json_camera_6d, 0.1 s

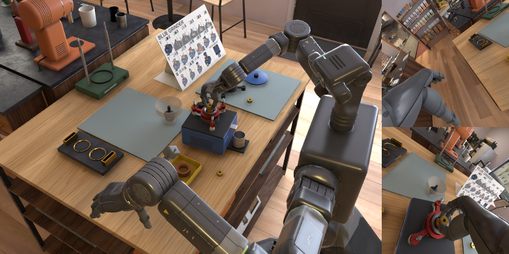R 78 -88 1503, 1 74 67, -65 -51 57, 16, tips 16 32 123, 24 62 125, 6 64 125, -10 43 55, -22 42 50. L -152 204 864, 2 73 68, 90 29 -34, 96, tips 15 12 123, 21 -106 124, 4 -106 125, -13 -107 122, -28 -104 102. Base. Camera 1142, -2 -73 -68
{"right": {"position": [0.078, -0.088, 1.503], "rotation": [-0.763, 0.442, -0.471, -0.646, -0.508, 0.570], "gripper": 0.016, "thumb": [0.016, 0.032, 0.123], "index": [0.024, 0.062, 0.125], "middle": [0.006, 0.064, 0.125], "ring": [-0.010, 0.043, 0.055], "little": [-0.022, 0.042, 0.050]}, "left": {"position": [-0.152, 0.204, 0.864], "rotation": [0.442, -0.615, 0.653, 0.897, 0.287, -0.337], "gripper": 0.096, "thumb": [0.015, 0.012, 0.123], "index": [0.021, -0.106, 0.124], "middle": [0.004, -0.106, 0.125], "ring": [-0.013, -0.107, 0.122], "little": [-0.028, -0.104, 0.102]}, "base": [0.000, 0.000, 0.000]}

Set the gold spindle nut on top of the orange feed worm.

{"right": {"position": [0.077, -0.088, 1.504], "rotation": [-0.983, 0.137, -0.120, -0.181, -0.662, 0.727], "gripper": 0.001, "thumb": [0.017, 0.046, 0.119], "index": [0.023, 0.057, 0.123], "middle": [0.006, 0.057, 0.122], "ring": [-0.010, 0.043, 0.055], "little": [-0.022, 0.042, 0.050]}, "left": {"position": [-0.152, 0.205, 0.865], "rotation": [0.442, -0.616, 0.652, 0.897, 0.286, -0.337], "gripper": 0.096, "thumb": [0.015, 0.012, 0.123], "index": [0.021, -0.106, 0.124], "middle": [0.004, -0.106, 0.125], "ring": [-0.013, -0.107, 0.122], "little": [-0.028, -0.104, 0.102]}, "base": [0.000, 0.000, 0.000]}
